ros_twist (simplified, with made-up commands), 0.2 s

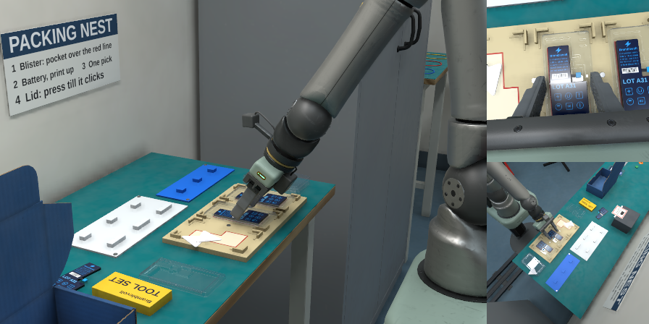R 448 19 34, 54 0 -84, 0 -100 0, 55. Camera -36 1035 527, 41 -85 -34, -90 -44 1

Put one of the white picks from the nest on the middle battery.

twist: {linear: {x: 0.000, y: 0.000, z: 0.015}, angular: {x: 0.00, y: 0.00, z: 0.00}}
gripper: {position: 0.055}
